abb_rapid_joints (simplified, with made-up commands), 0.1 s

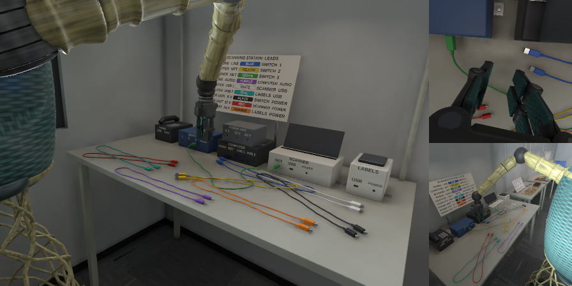R joints 113 12 41 89 -60 -50 65, 799 -6 889, 1 1 -100, -16 -99 -1, 36. Torso joints 682. Base. Camera -68 -806 1188, 73 62 -27, 66 -75 4
MoveAbsJ [113.2,12.4,41.5,89.0,-59.7,-50.4,64.6], v10, fine, tool0;
g_MoveTo 35.5;
Set_torso [681.8];
Set_base [0.0,0.0,0.0];

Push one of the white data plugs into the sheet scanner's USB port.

MoveAbsJ [114.9,16.7,38.5,91.6,-59.8,-49.4,68.9], v400, fine, tool0;
Set_base [-0.1,0.0,0.0];
